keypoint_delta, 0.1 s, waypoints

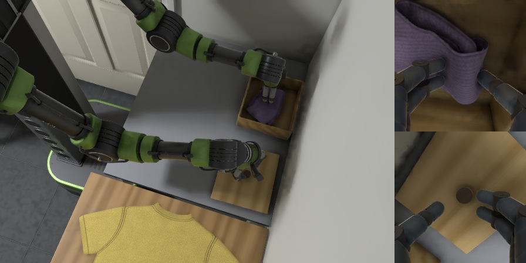R 171 1149 352, 16 99 -5, -86 12 -49, 38, tips 0 -28 145, 12 27 146, -12 27 147. L 270 1177 644, 11 99 -11, 32 7 94, 38, tips 0 29 145, 12 -25 146, -12 -26 146. Base. Camera 1225, 1 92 39, 100 -1 0

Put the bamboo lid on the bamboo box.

R500500500504500503497501498t500500500i500500500m500500500 L500450500497499491503501509t500492498i500506499m500505499 B500499500
